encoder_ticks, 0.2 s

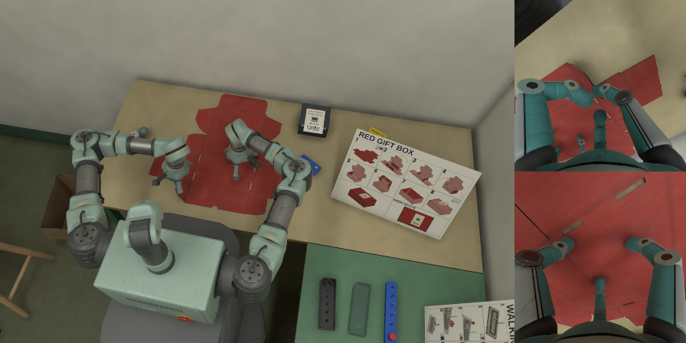R joints 80 15 -96 75 -125 94 92, 550 -53 777, -1 1 -100, -51 86 1, 85, tips 0 -51 146, 44 25 146, -44 25 147. L joints 78 32 -88 119 -147 127 132, 408 156 839, 0 18 -98, -2 98 18, 14, tips 0 -6 143, 17 -9 108, -16 -10 108. Torso joints 313. Base. Camera -200 -277 2163, 47 10 -88, 21 -98 0
2957,2217,951,2901,629,3114,3097,85,0,-51,146,44,25,146,-44,25,147,2936,2418,1049,3397,379,3490,3548,14,0,-6,143,17,-9,108,-16,-10,108,313,0,0,2048

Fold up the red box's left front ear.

2944,2212,946,2893,618,3103,3107,90,0,-52,146,38,29,148,-51,30,147,2926,2415,1047,3390,377,3479,3547,18,0,-14,139,17,-10,108,-17,-10,109,313,0,0,2048
